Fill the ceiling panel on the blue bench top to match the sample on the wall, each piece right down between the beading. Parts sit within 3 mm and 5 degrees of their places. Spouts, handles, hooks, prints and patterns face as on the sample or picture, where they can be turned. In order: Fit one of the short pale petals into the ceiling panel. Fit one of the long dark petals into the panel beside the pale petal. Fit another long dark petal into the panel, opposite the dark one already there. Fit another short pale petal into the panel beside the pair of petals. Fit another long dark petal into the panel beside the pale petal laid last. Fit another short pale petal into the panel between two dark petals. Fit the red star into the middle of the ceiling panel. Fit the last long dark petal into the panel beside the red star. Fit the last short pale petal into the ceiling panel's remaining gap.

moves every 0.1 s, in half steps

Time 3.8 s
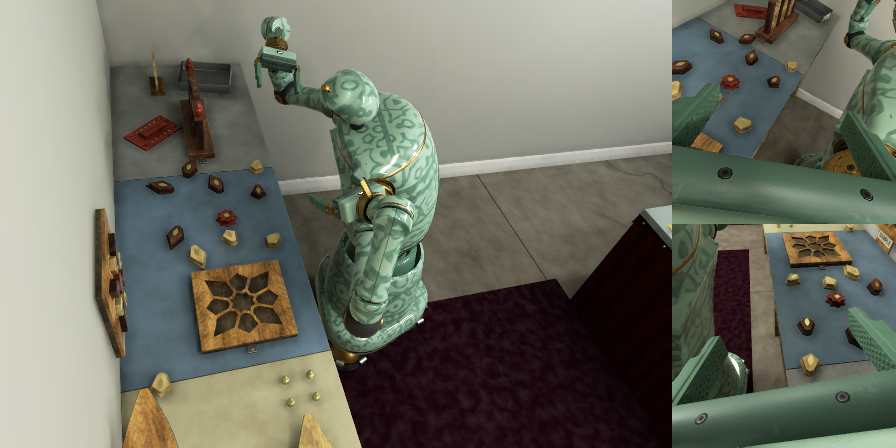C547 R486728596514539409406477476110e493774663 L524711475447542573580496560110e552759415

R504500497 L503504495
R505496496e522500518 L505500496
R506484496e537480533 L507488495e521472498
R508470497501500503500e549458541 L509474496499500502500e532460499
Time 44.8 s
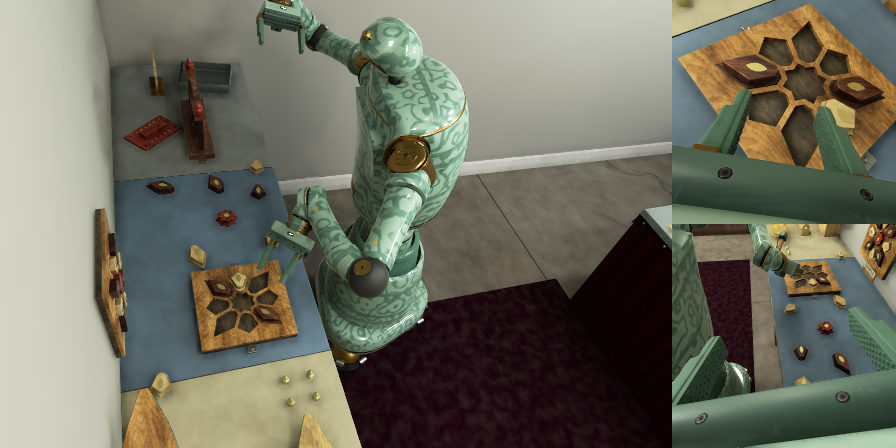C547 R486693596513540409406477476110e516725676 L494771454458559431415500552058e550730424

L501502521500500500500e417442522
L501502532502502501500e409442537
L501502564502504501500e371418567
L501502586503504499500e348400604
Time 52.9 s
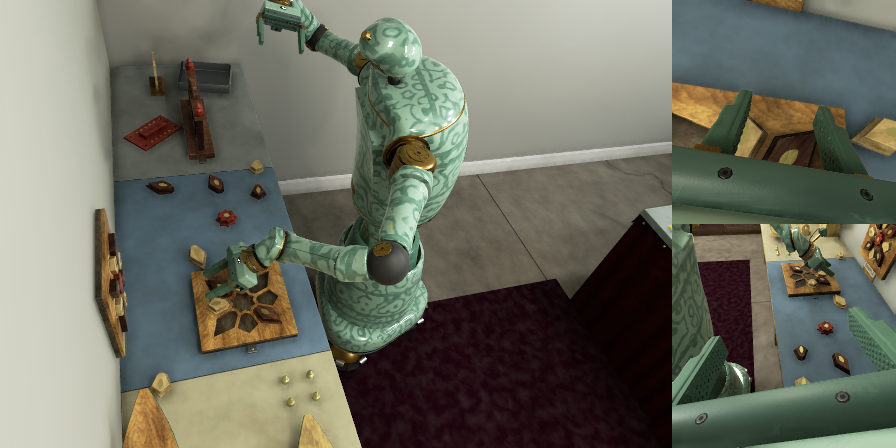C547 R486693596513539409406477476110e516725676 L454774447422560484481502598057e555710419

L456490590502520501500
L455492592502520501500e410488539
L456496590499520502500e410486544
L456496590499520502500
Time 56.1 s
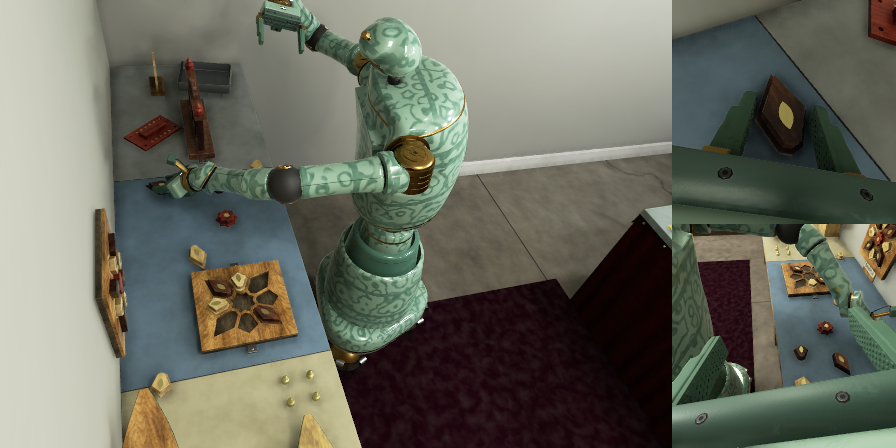C547 R486693596513539409406477476110e516725676 L407786541428558538547500588049e500718479

L511504497500500500460
L511504497500500500460
L510504498501500498490
L510504498501500498490
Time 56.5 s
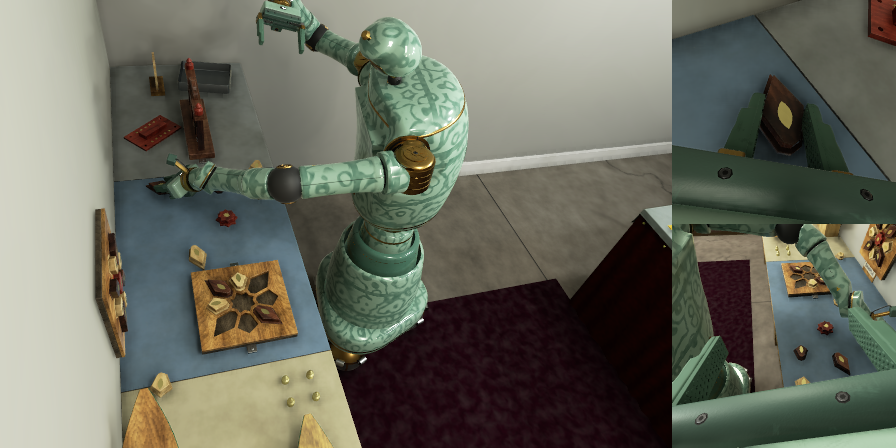C547 R486693596513539409406477476110e516725676 L407786541429558539547499588035e500718479

L510504498500500500490
hold
hold
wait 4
L512504499
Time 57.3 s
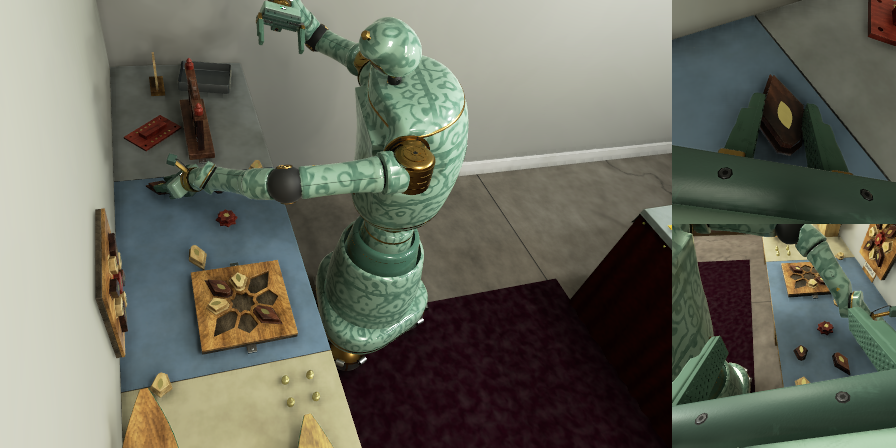C547 R486693596513539409406477476110e516725676 L407786541428558538547499588035e500718479

hold
L510504498
hold
hold
L510490498
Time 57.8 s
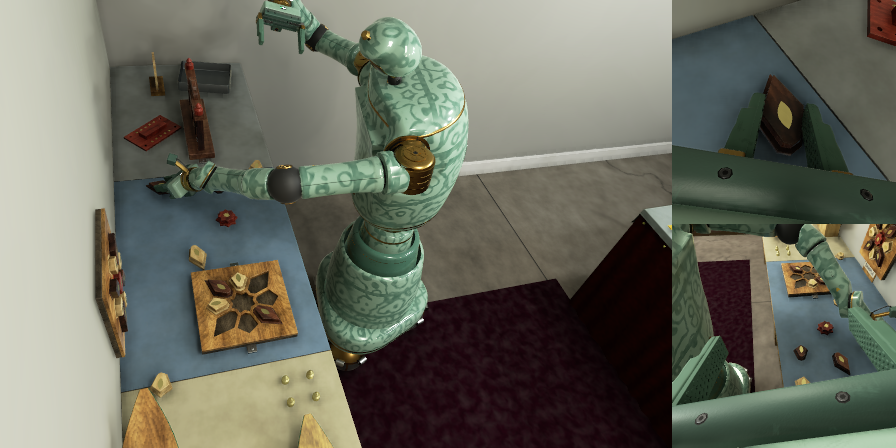C547 R486693596513539409406477476110e516725676 L407786541428558539547499588035e500718479

L513474493
L520466474500494500500
L528466454500486500500
L540470431501480498500
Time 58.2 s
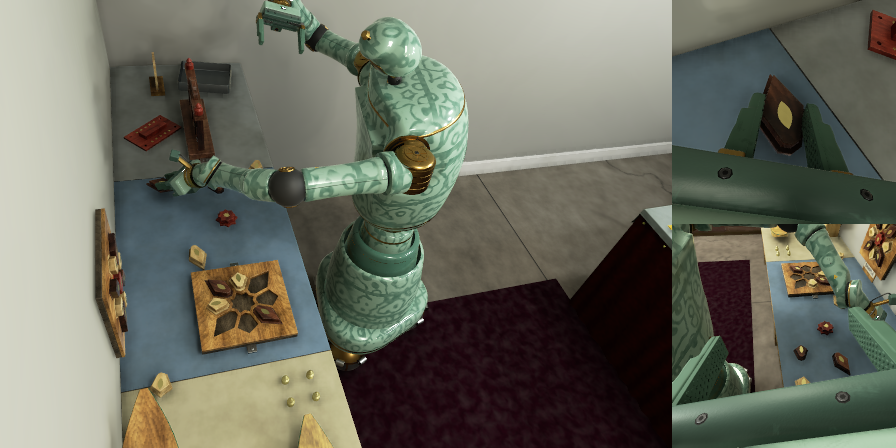C547 R486693596513539409406477476110e516725676 L410779536426558535542500591035e502713472

L552476412500476500500
L556482403500472500500
L556488400500472500500
L554492399500472500500
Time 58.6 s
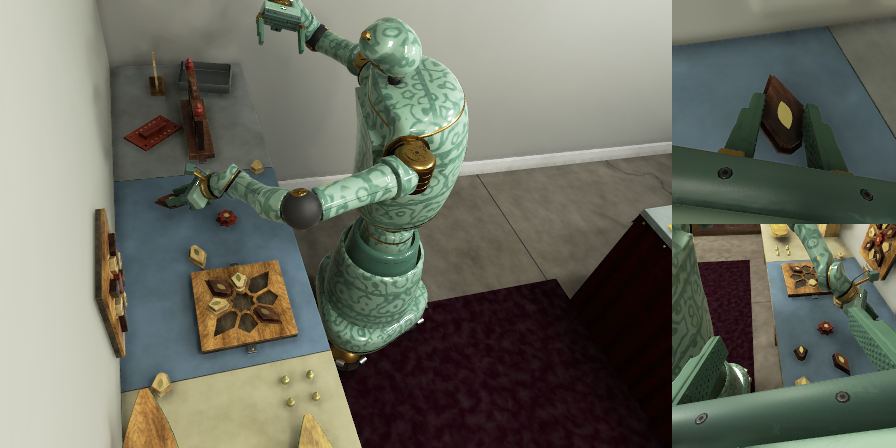C547 R486693596513539409406477476110e516725676 L422773513420558517521500598035e510711453

L554494399500472500500
L556496399500470500500
L556498399500470500500
L556500399500470500500e533494467
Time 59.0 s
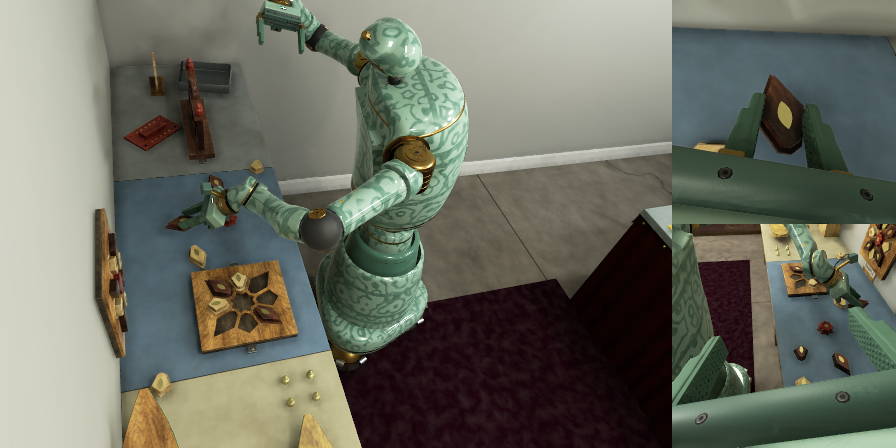C547 R486693596514539409406477476110e516725676 L433771492418557500500500600035e522711439

L555500398498470499500
L556500399498470499500
L557504397500470500500
L557504397500472500500
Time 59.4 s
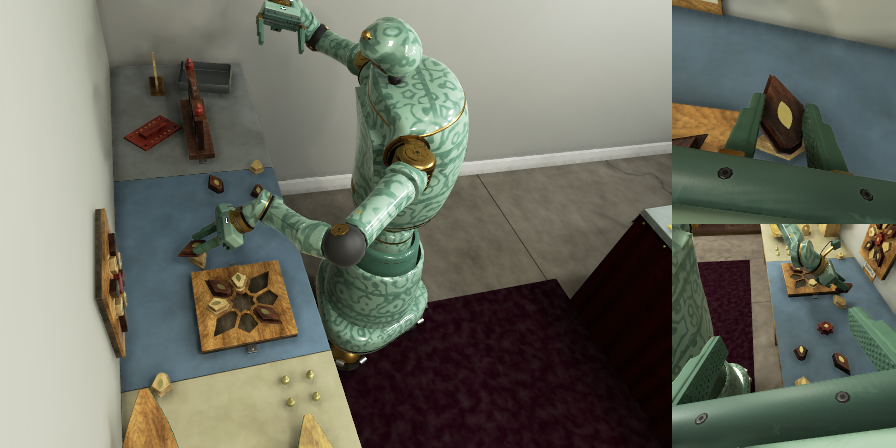C547 R486693596514539409406477476110e516725677 L443770473420557484480500598035e534711429

L557506397500470500500
L557506397500470500500
L557508397500470500500
L559510398500470500500e535496484
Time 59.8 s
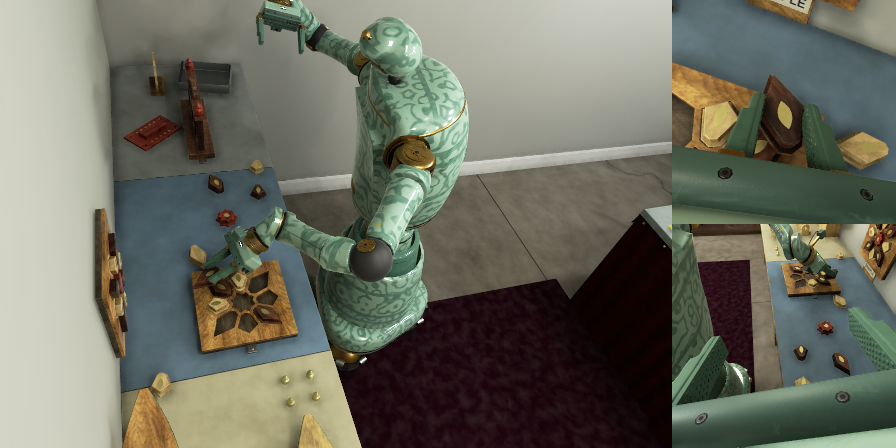C547 R486693596513539409406477476110e516725677 L457771449426557465457500590035e548712421

L557512401498472499500
L554512408500474500500
L548516419500476500500
L535522440500482500500
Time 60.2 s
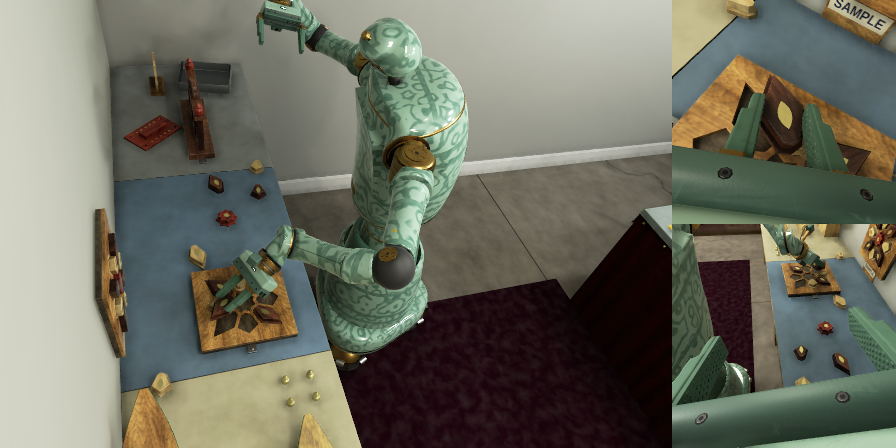C547 R486693596513539409406477476110e515725676 L468774430434557451441501581035e560712418

L524526458500488500500
L514526478
L505520491
hold
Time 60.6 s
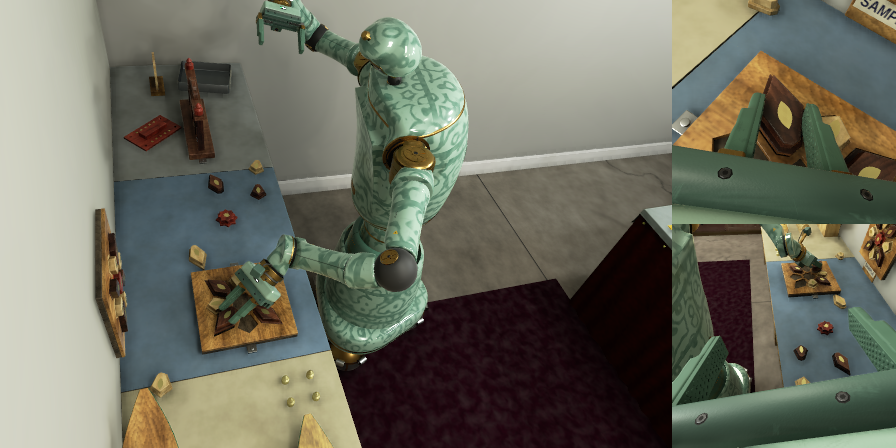C547 R486693596513539409406477476110e516725676 L469778427436557449438501579035e561714417

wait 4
L502502496
hold
hold
L502506496
L502510496
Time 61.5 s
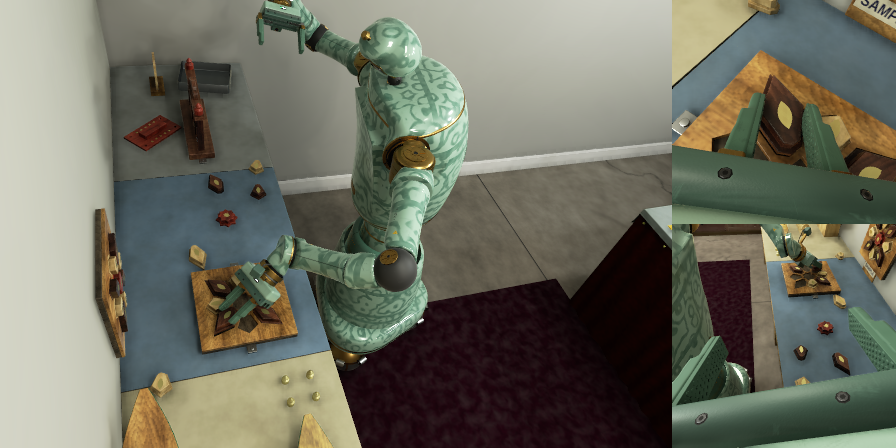C547 R486693596513539409406477476110e516725676 L469778427436557449438501579035e561714417

L501512498501500498500
L501514498
L500518496
L500518496
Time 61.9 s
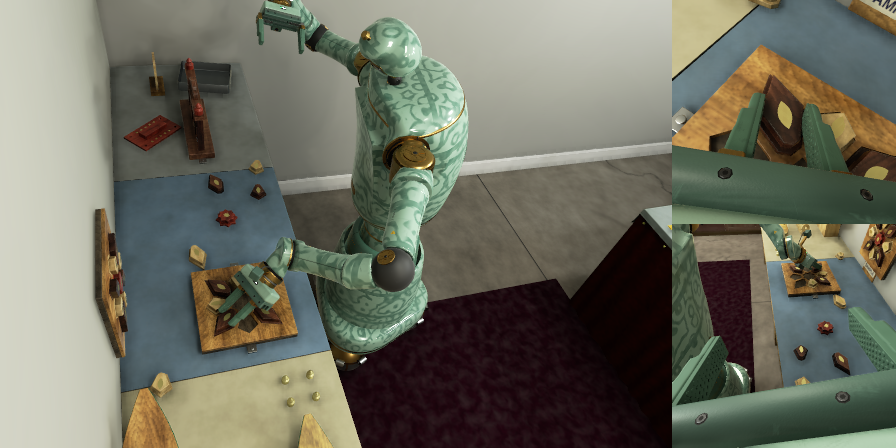C547 R486693596513539409406477476110e516725676 L469781427436558449438501579035e560714418

hold
hold
L502506496500498500510
L502506496500498500508
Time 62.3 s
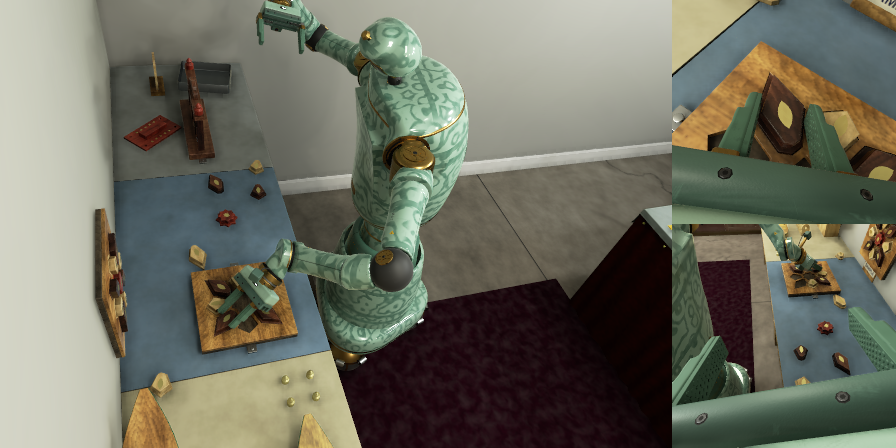C547 R486693596513539409406477476110e516725676 L469782427436558449438501579040e559715418

L502500496
L502484496
L498468495500502500500
L489460478500508500500
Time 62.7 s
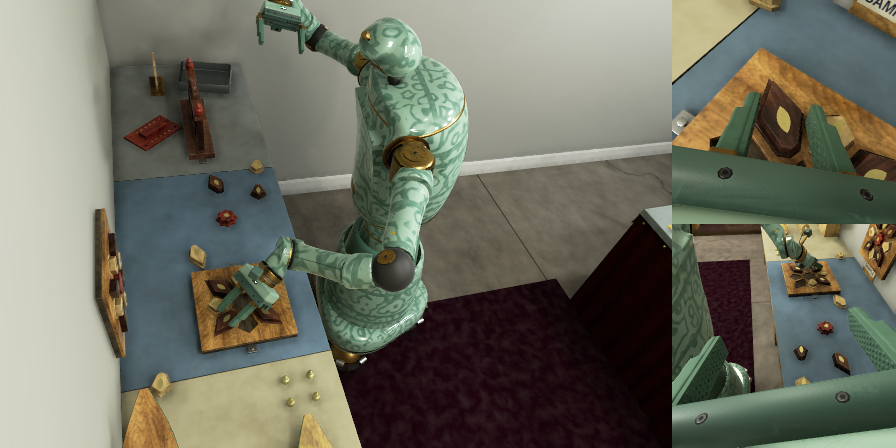C547 R486693596513539409406477476110e515725676 L469779426436558449438501579043e561714417

L480462465502512501500e505478498
L487478473502510501500e493478501
Le480484503
L500502496500500500524
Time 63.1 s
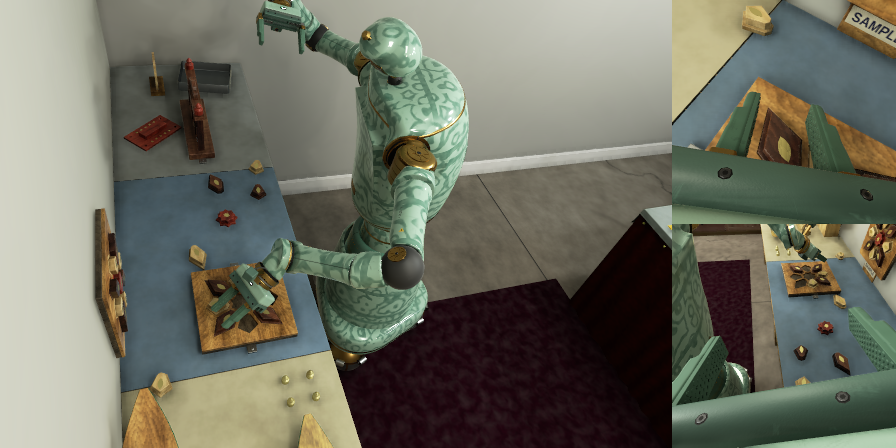C547 R486693596513539409406477476110e516725676 L466773422433558453443501582043e564710417

L484496474500508500500
L465492442500520500500
L451494421500528500500
L445498418502530501500
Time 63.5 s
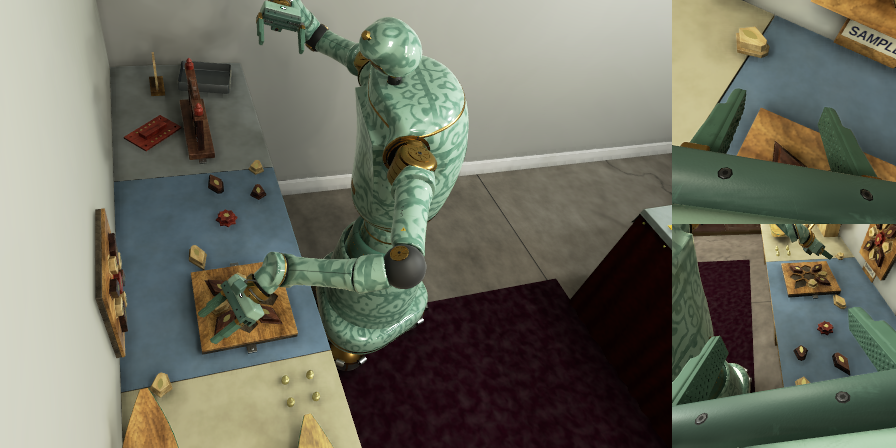C547 R486693596513539409406477476110e516725676 L459772411428558462454502589067e565710417

L446504421502530501500
L448510422500530500500
L458508438499524502500
L472502459498514504500
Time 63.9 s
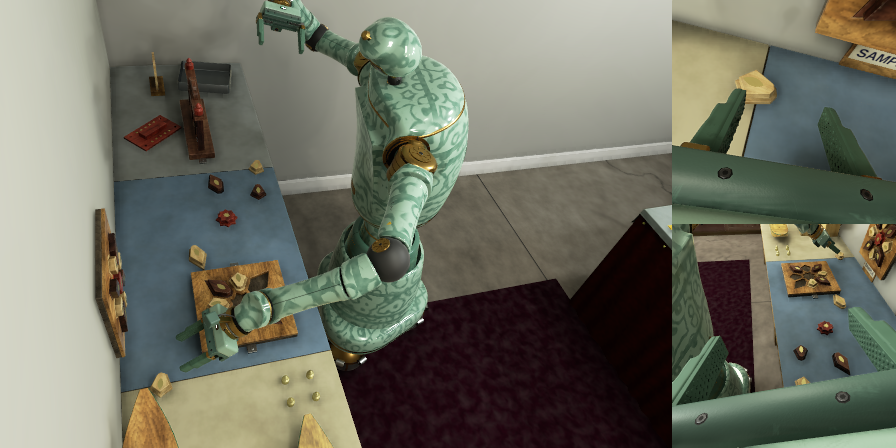C547 R486693596513540409406477476110e516725676 L447774396422559478474501596067e555707419

L479498467497508505500
L483504471499508502500
L484510474501508498500
Re511502505 L481510475501508498500e460512517
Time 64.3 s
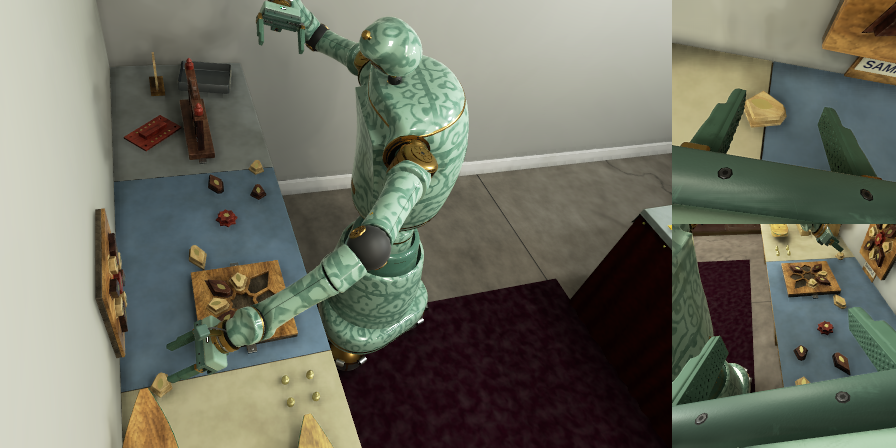C547 R486693596514539409406477476110e517724677 L443775391420558483480501598067e544703423

L483520471501508498500e466538514
L480528469501508498500e460544517
L479520480500506500500e461528523
L493518492
